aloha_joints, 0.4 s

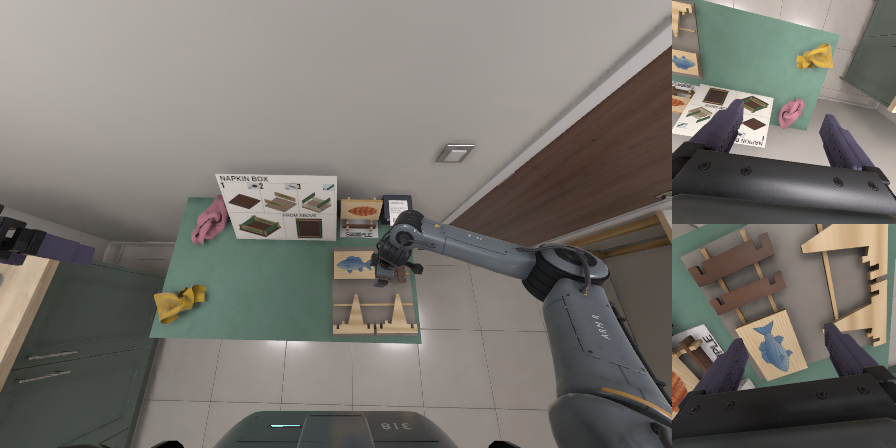R joints 56 35 -92 98 -72 -27 68, 361 -150 998, -6 2 -100, -98 17 7, 94. L joints 16 133 -5 128 -72 40 126, 301 441 1451, 0 0 -100, 0 100 0, 94. Torso joints 774. Base. Head 0 69. Camera 216 0 1802, 36 0 -93, 0 -100 0
[0.278, 2.316, -0.084, 2.234, -1.261, 0.703, 2.207, 1.00, 0.969, 0.604, -1.598, 1.704, -1.257, -0.467, 1.191, 1.00, 0.774, 0.000, 0.000, 0.000, 0.001, 1.199]

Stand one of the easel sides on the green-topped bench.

[0.278, 2.315, -0.084, 2.234, -1.261, 0.702, 2.207, 1.00, 0.675, 0.612, -1.425, 1.776, -1.212, -0.700, 1.013, 1.00, 0.775, 0.000, 0.000, 0.000, 0.001, 1.199]
